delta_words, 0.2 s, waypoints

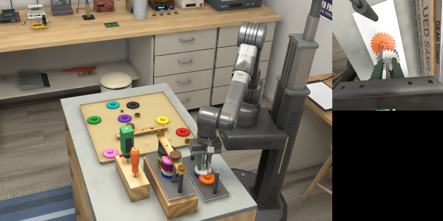R 174 1029 1200, 0 100 0, -99 0 -16, 21. Base. Camera 1084, 2 55 84, 100 -3 0

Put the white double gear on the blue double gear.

R right 0 tipaway 0 open 15 B500500500
